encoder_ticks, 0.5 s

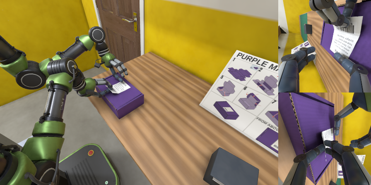R joints -54 -10 120 -13 -100 52, 414 25 922, 82 -1 -57, 57 -1 82, 0, tips 0 -7 144, 12 6 146, -12 7 146. L joints -6 4 109 19 -107 -71, 502 28 951, 10 -85 -52, -6 52 -85, 49, tips 0 34 146, 12 -32 146, -12 -33 147. Torso joints 661. Base. Camera 247 -448 1371, 42 56 -71, 78 -63 -3
1432,1931,3416,1901,906,2634,0,0,-7,144,12,6,146,-12,7,146,1981,2092,3292,2264,827,1245,49,0,34,146,12,-32,146,-12,-33,147,661,0,0,2048

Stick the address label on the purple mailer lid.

1433,1931,3417,1901,905,2634,0,0,0,141,12,0,143,-12,1,143,1947,2088,3262,2252,866,1266,50,0,34,146,12,-33,146,-12,-33,147,661,0,0,2048
